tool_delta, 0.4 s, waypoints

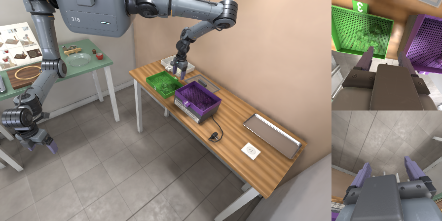R -495 717 407, 0 100 0, -100 0 10, 94. L 141 708 1015, 0 100 1, 63 1 -77, 70. Base. Camera 876, 5 73 69, 100 -7 0

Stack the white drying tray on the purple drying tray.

R500500500 L568370501500500500500 B500500500
